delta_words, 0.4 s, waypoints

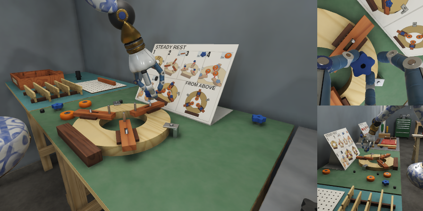R -18 163 587, 34 92 20, 83 -20 -52, 38, tips 0 -29 147, 19 11 145, -26 15 147. Base. Camera 279, 0 35 94, 100 1 0

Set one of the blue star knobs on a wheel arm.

R left 7 down 20 away 35 ccw 2 close 15t500504499i500500500m504494498
